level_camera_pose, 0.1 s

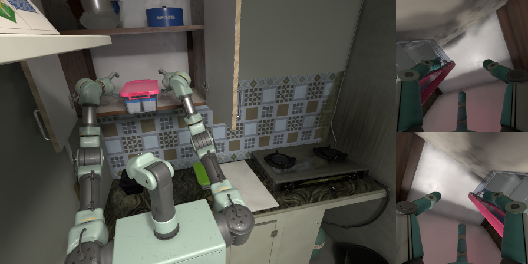R -178 219 1106, -39 15 91, -92 -3 -39, 90, tips 0 -53 147, 46 27 146, -46 27 146. L -446 219 1054, 2 15 99, -100 3 1, 90, tips 0 53 147, 46 -26 146, -46 -26 147. Base. Camera 1864, -2 43 90, 100 4 0
R456555527461515591408497461090t500500500i500500500m500500500 L389555513502515599400503501090t500500500i500500500m500500500 B500500500

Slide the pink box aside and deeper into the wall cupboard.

R456555526461515591408497461090 Lm500500501
